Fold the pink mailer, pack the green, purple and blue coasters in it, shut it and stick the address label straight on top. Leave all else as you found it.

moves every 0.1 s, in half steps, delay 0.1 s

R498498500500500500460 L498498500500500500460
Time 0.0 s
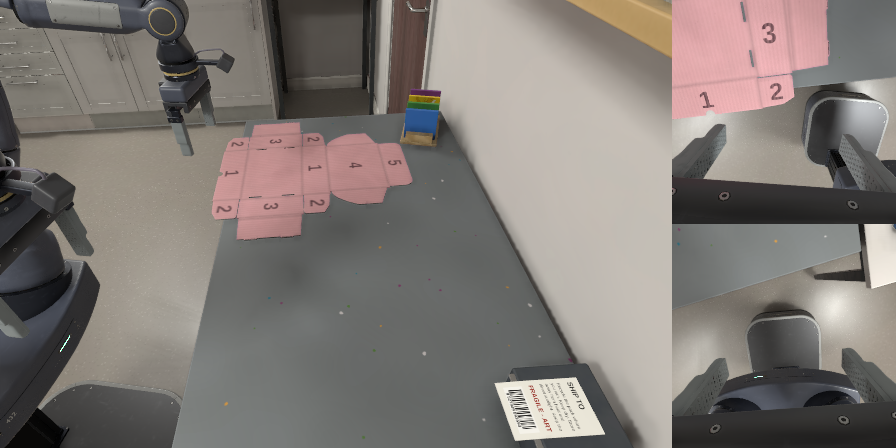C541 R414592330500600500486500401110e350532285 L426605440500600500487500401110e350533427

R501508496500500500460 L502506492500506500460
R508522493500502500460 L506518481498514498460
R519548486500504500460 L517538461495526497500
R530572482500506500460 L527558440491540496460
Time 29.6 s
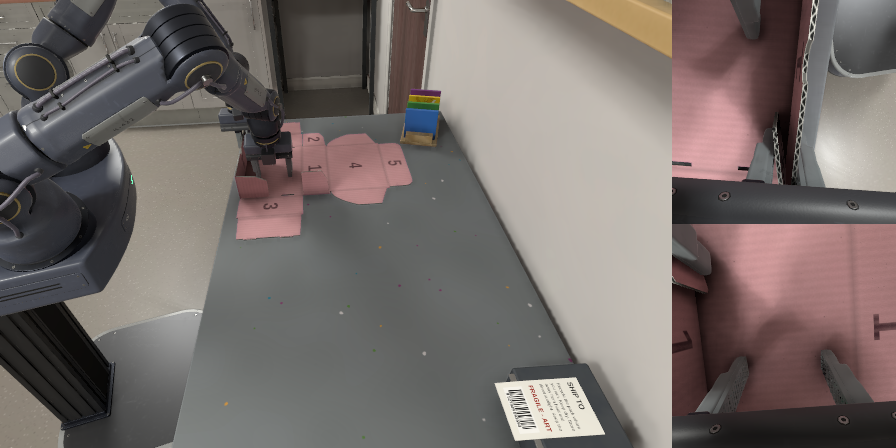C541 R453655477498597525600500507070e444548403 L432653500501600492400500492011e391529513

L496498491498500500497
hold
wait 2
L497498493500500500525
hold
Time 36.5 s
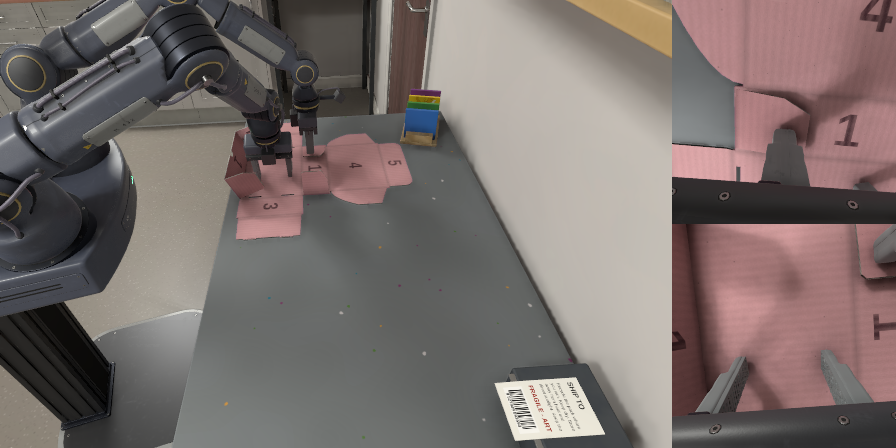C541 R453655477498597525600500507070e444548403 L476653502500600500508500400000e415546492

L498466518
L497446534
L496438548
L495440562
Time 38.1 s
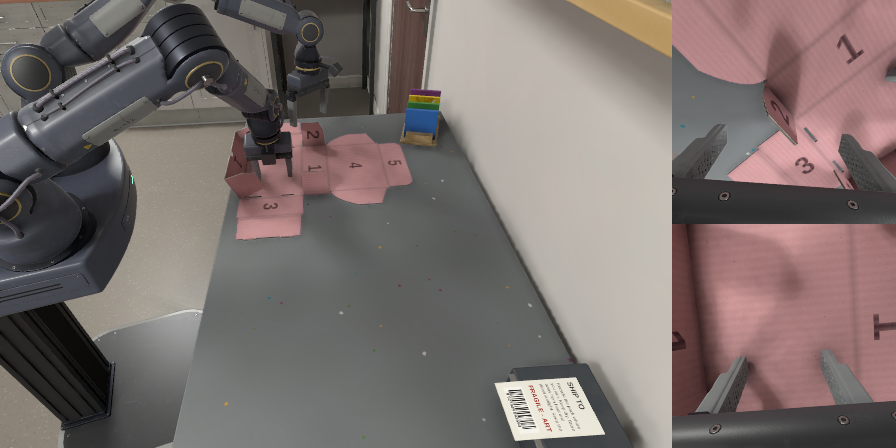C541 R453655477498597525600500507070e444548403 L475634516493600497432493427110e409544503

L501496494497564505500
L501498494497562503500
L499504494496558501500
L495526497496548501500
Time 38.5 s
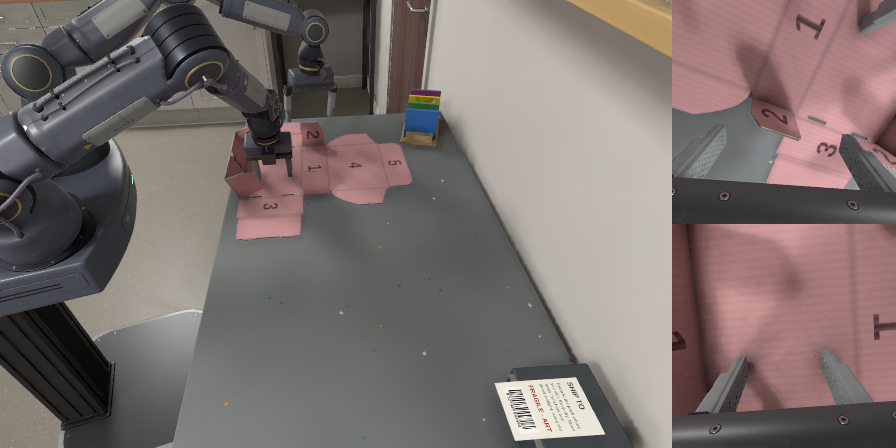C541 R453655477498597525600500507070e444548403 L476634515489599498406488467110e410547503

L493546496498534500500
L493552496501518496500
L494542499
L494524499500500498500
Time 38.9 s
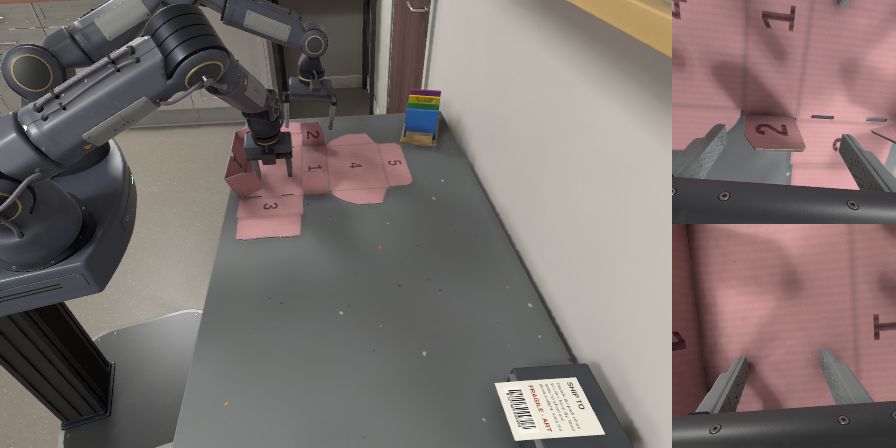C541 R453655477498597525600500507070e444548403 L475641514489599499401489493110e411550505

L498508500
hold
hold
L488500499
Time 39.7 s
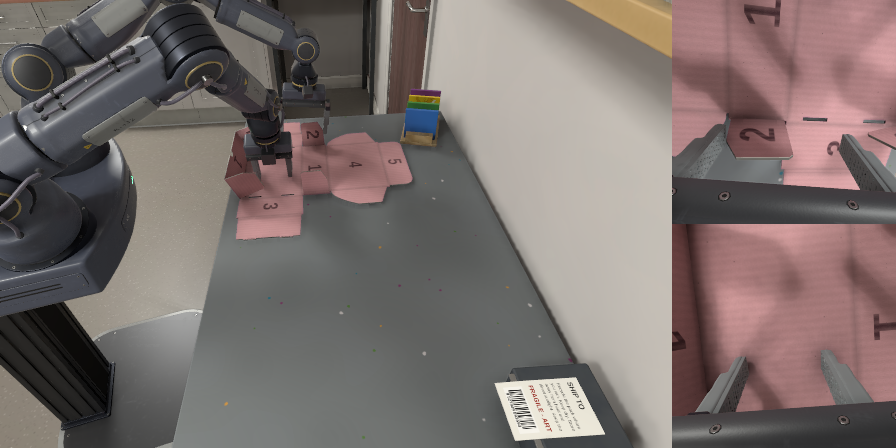C541 R453655477498597525600500507070e444548403 L471643514490599500401490493110e409547506

L464472496499500504500
L456474497499500506500
L449480497498500508500e482470498
L447488499500498510500
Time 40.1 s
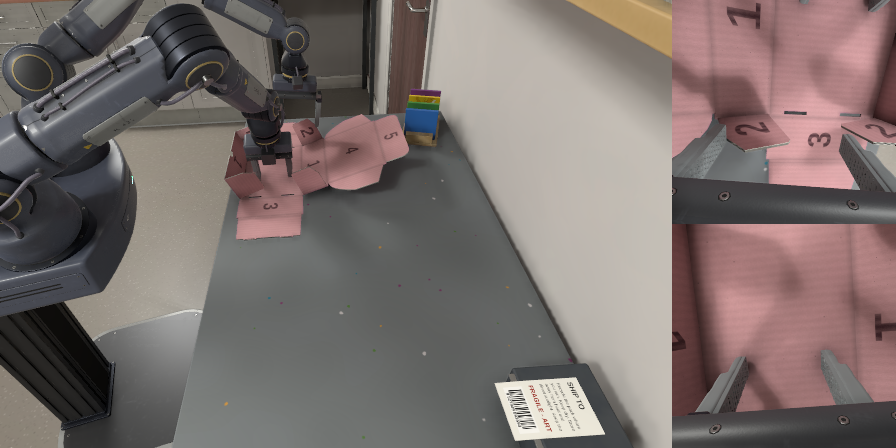C541 R453655477498597525600500508070e444548403 L464637513490599499401490494110e404539507

L446494496500498510500
L442504496
L444512496
L443524498500500502500
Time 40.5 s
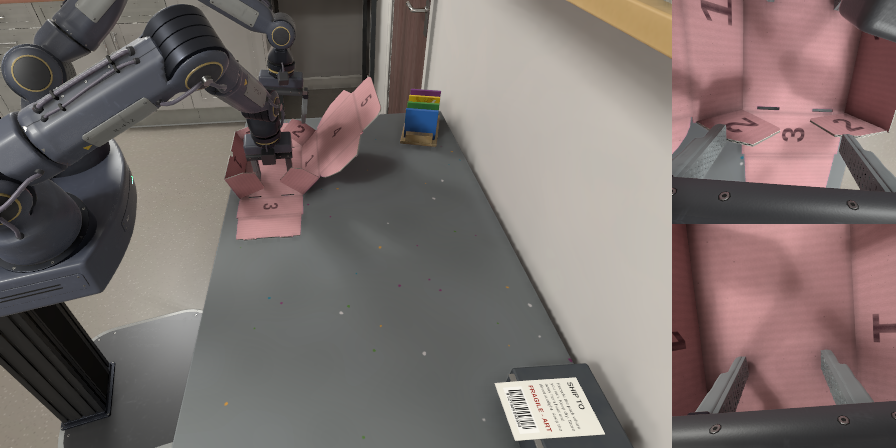C541 R453655477498597525600500508070e444548403 L455634513488599500401488493110e399532507

L449532497498500498488
L466534497499500496500
L490532498499500496478
L504526499498500498500
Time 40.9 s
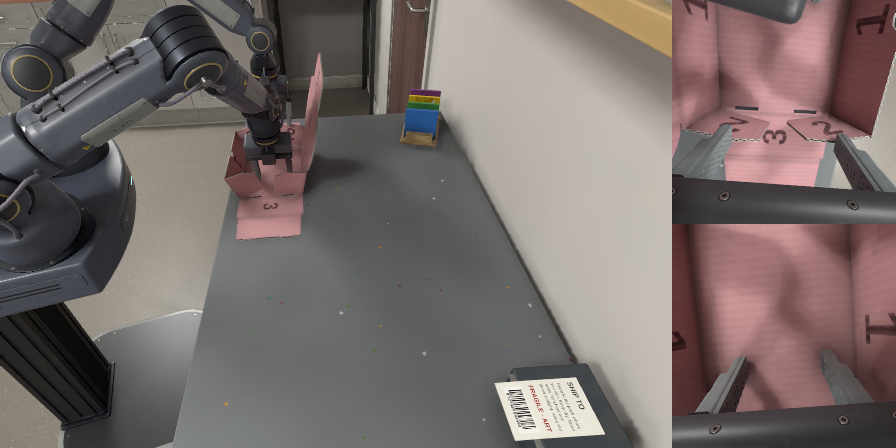C541 R453655477498597525600500508070e445549403 L448637513495600500400495493092e393527509

L504524499500500498491
L506528499501500496500
L506526499499500494495
L507528497499500496500
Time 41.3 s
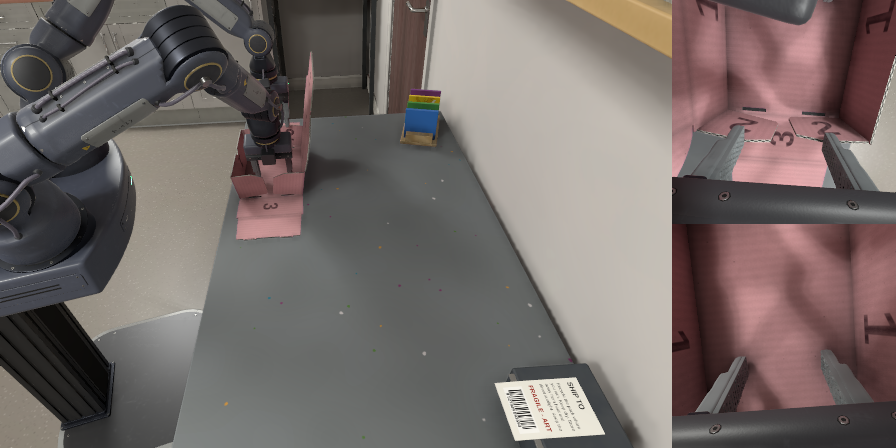C541 R453654477498597525600500508070e445549403 L450638513500600501400500493069e392527509

R495524493498500502480 L505526497499500496500
R495508493 L503530497498500498500
R495486493 L501532496498500500500
R496444491
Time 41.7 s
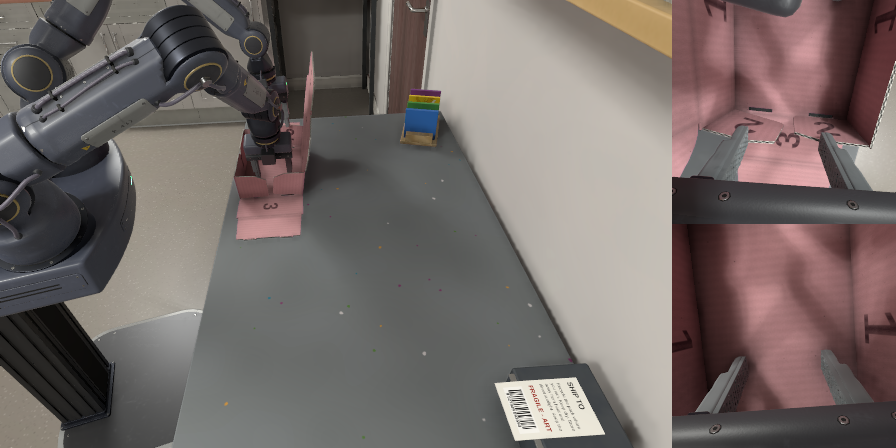C541 R453654477498597525600500508070e445549403 L450639513506600501400506493068e391526509

R500404490498500500463 L499532496497502503497
R502404462490498498500
R503428429482498498500
R506460397476498499500
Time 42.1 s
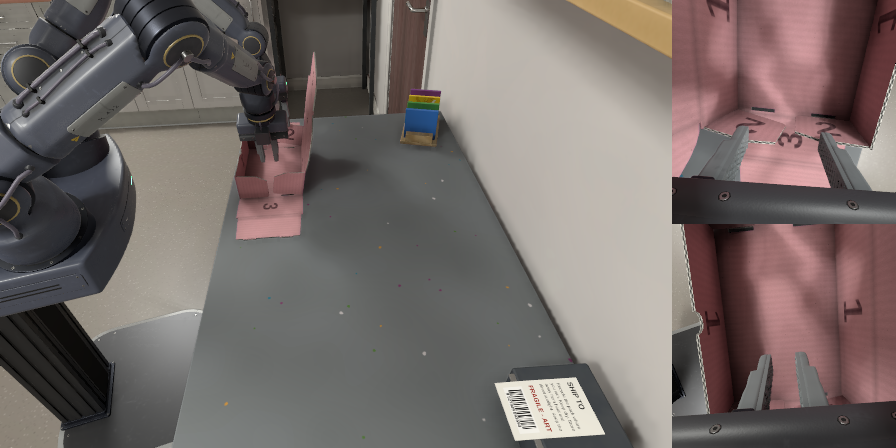C541 R453638471499598520600499508020e441538397 L451639513508600501401508493063e391525509

R509484371471496500500 L497528493499500506503
R513510362475496501500
R517528366484496501500e506488436
R519544375491496502500e512502433 L499528496497502505500
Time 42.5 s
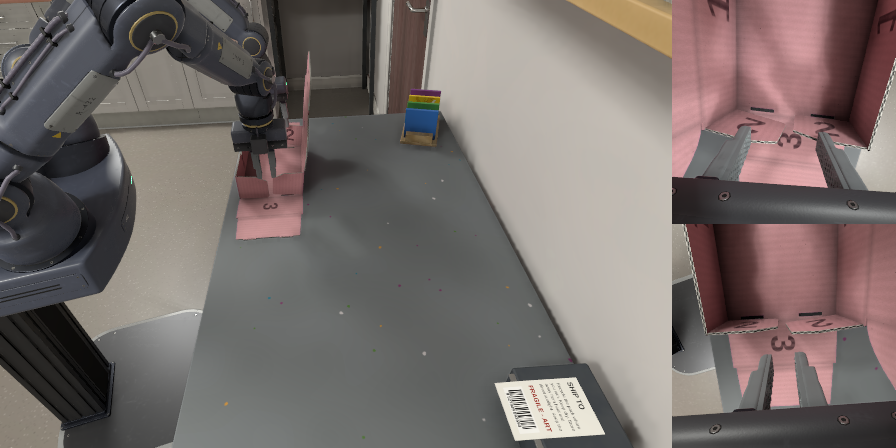C541 R455635445499600503599501510020e439529386 L451639513508600502401508492064e391525509

R520552378495496503500e515510432
R522556388
R523554403500498502500
R522548437500498502500
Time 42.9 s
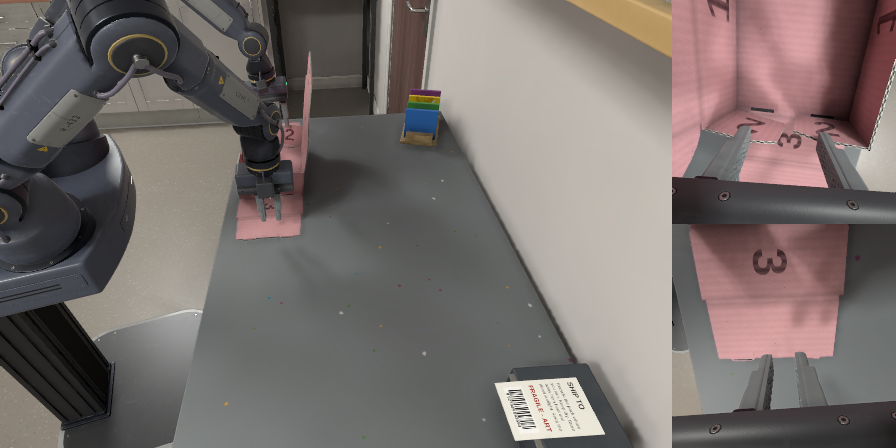C541 R460646420498600500599502513020e442530372 L451639513508600502401508492064e391525509

R520544465
R517534489
R511520498
R505508503
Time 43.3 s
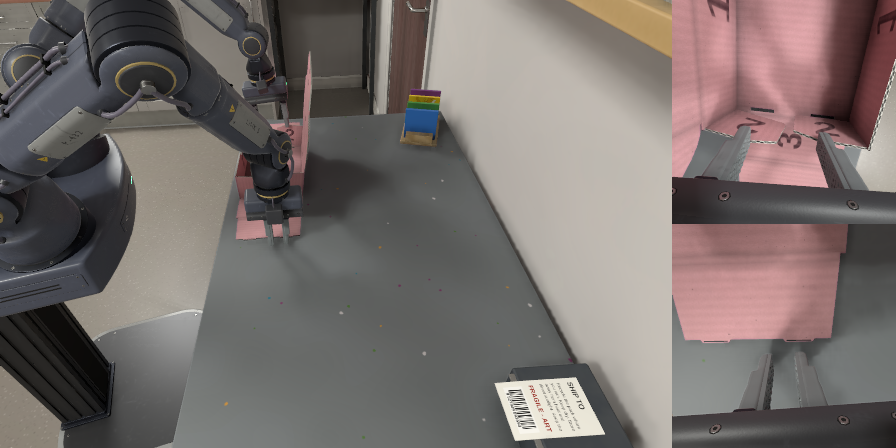C541 R463654414497600500599503514020e445535368 L451639513508600502401508493064e391525509

hold
hold
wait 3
R500502502
R502502502
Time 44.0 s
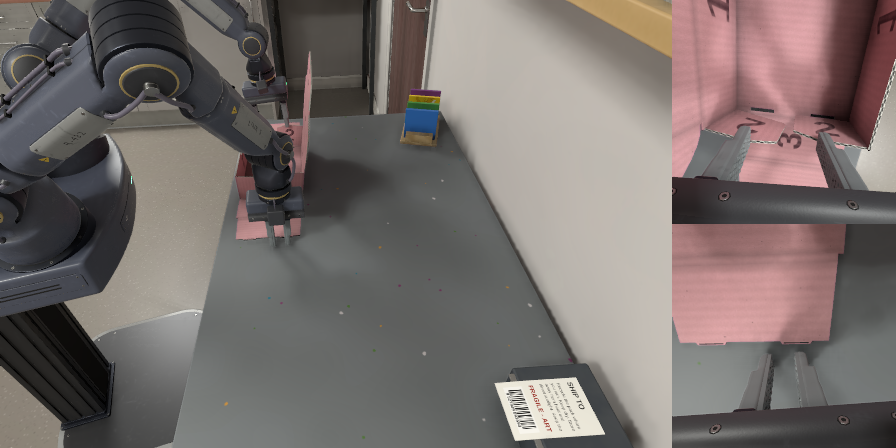C541 R464655414497600500599503513020e445536368 L451639513508600502401508493064e391525509

hold
R500500502500500502500
hold
R500500500 L497530495497502505497
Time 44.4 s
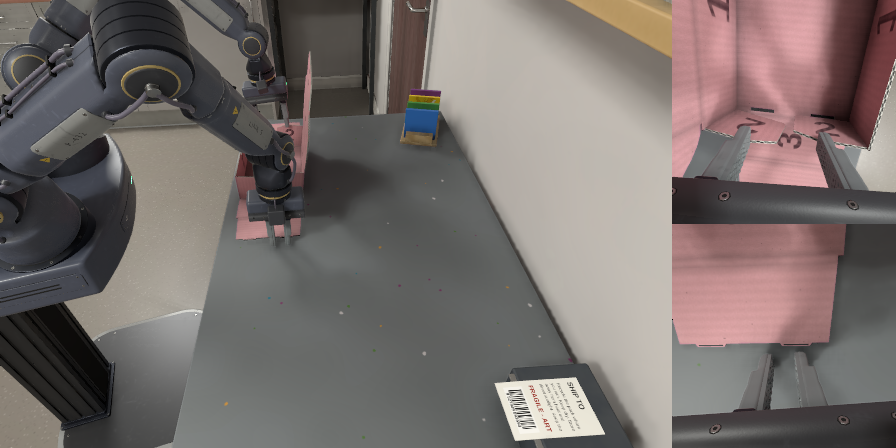C541 R464655414497600500599503513020e446537368 L451639513508600502401508493064e391525509

L495530495
L493530496496502507491
L493528496
L497524497
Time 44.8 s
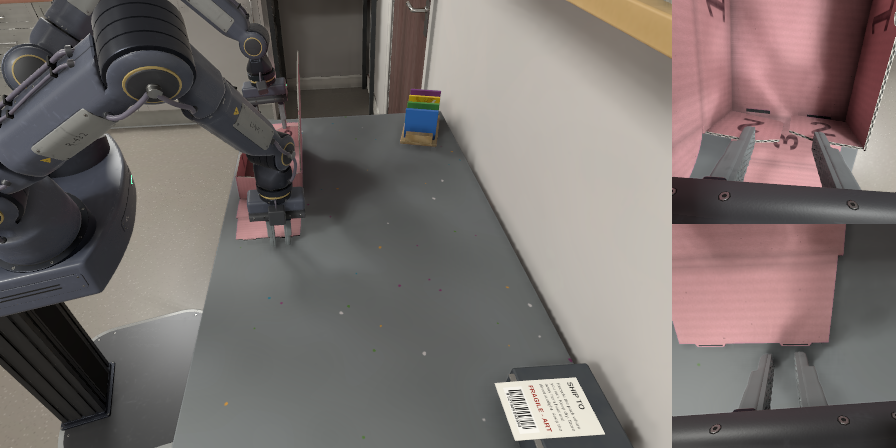C541 R464655414496600500599504513020e446537368 L450640513505600501400505493054e391526509

L497524497
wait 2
R499504504 L495524497
R500508510500498500500 L494524499
R499506514
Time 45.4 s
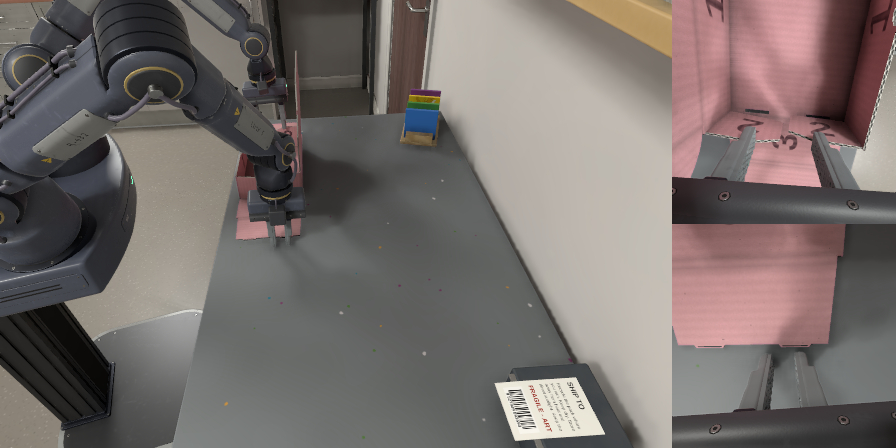C541 R464655415496600500599504513020e446537369 L450640513504600501400504493054e391526509

R498504518501500496500
R498500518502502480500
R497494512503506466500
R493492513507520469500
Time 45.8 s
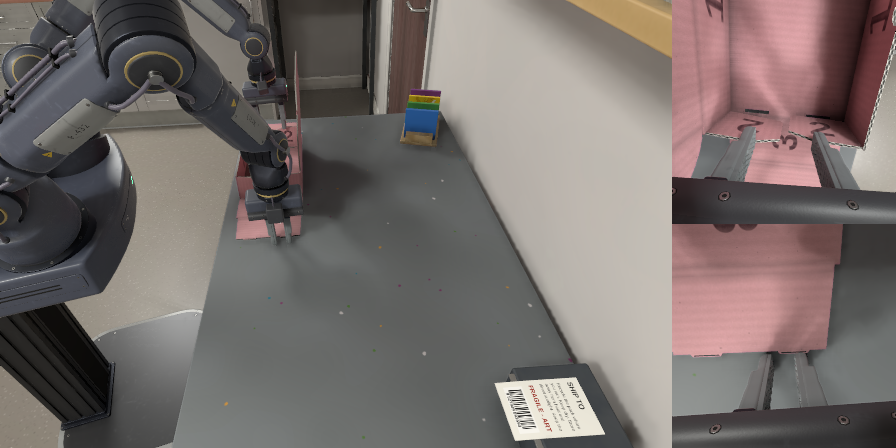C541 R464655416506600499599495512021e445535373 L450640513504600501400504493054e391526510

R491494512510534482500
R491484512511536488500
R491470514510534490513
R488448526511546496500
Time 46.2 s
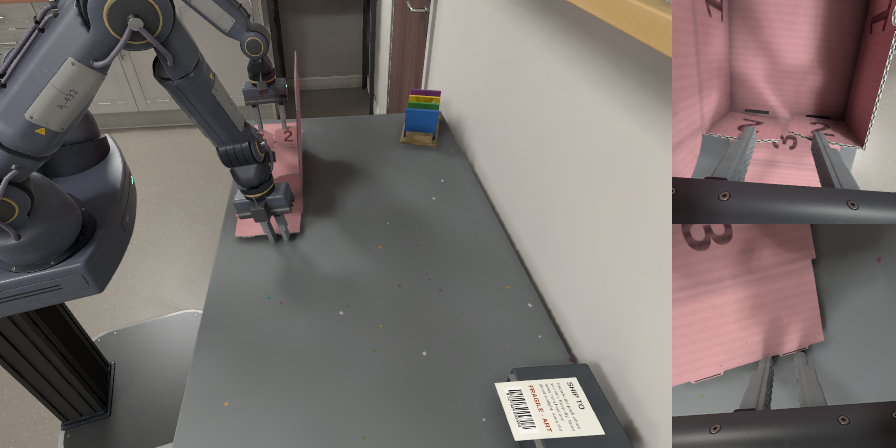C541 R463653417520598501597480490020e437527384 L450640513504600501400504493054e391526510

R485434540515562505532
R486444556516572512500e490484481
R487458569515580517540e500502498
R485460579511580523535e501506513 L495522497
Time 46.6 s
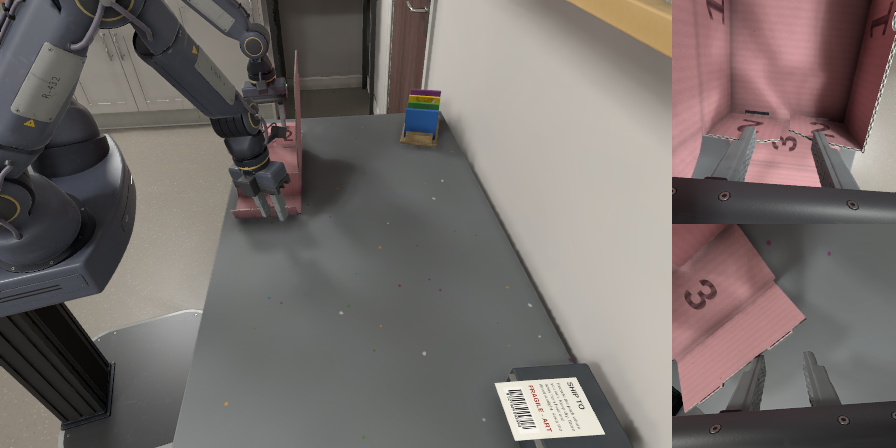C541 R461641424516599500584486447043e432520383 L450639513504600501400504494054e391526510

R483446578509580524533e496500518 L495518497
R478450581512576521500
R475470587515574516500
R475500589518568510500
